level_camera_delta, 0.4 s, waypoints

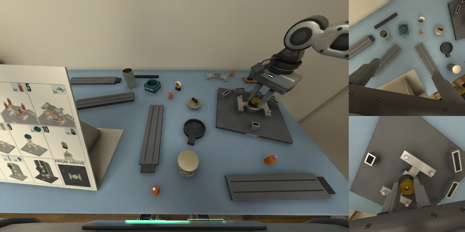R 305 292 322, 0 100 0, -50 0 87, 28. L -197 4 347, 18 97 18, 70 0 -71, 110. Base. Head 0 50. Camera 365, 0 77 64, 100 0 0

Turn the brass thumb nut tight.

R500501500500602500497 L500500500 B500500500
